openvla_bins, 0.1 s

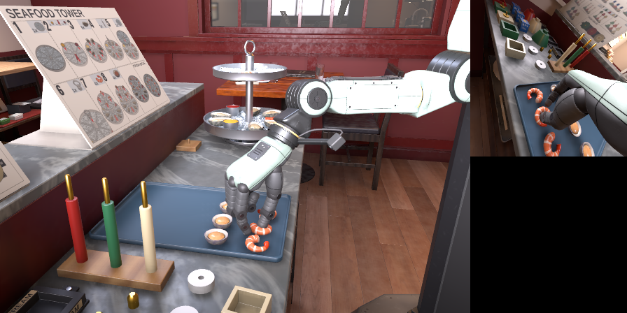R 37 129 717, -2 94 35, -87 16 -47, 6, tips 19 38 149, 21 74 150, 8 53 89, -13 49 79. Base. Camera 404, 0 -93 -36

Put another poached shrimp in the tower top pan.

128 128 128 128 128 128 8 128 128 128 128 128 128 128 128 128 128 128 128 128 128 128
